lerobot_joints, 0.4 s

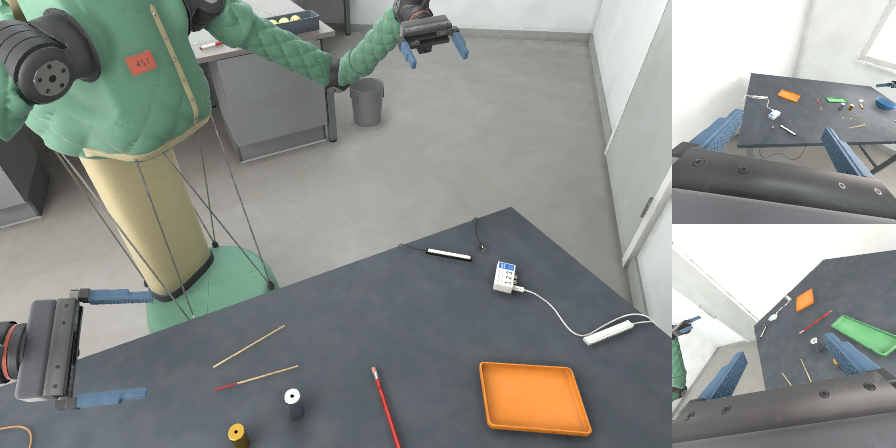R joints -22 65 28 113 -62 44 -24, 662 -559 1021, 70 65 -29, 51 -75 -42, 109. L joints 29 44 -10 119 -101 58 -17, 773 257 1112, 61 -74 -29, -78 -63 -4, 110. Torso joints 648. Camera 1057 -696 1471, -40 64 -65, 88 48 -7
{"right_j1.pos": -21.5, "right_j2.pos": 64.8, "right_j3.pos": 28.4, "right_j4.pos": 112.7, "right_j5.pos": -61.7, "right_j6.pos": 44.1, "right_j7.pos": -23.8, "right_grip.pos": 99, "left_j1.pos": 29.4, "left_j2.pos": 43.9, "left_j3.pos": -10.0, "left_j4.pos": 118.7, "left_j5.pos": -101.1, "left_j6.pos": 57.7, "left_j7.pos": -16.7, "left_grip.pos": 100, "t1.pos": 648.1}

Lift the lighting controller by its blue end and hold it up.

{"right_j1.pos": -15.7, "right_j2.pos": 73.8, "right_j3.pos": 13.4, "right_j4.pos": 114.4, "right_j5.pos": -60.5, "right_j6.pos": 30.4, "right_j7.pos": -6.4, "right_grip.pos": 92, "left_j1.pos": 30.8, "left_j2.pos": 42.8, "left_j3.pos": -13.4, "left_j4.pos": 116.7, "left_j5.pos": -102.7, "left_j6.pos": 58.5, "left_j7.pos": -18.4, "left_grip.pos": 86, "t1.pos": 648.2}
